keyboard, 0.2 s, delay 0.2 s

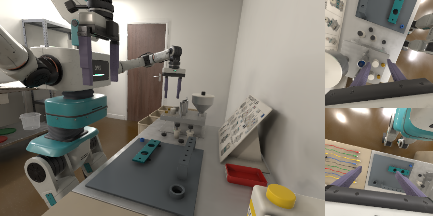R -177 46 511, 0 100 0, 23 0 97, 128. L 67 170 1006, -1 100 -1, -99 -1 -16, 63. Base. Camera 394, 1 24 97, 100 -6 0

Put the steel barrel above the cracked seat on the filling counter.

L> d34 f6 w32 q2
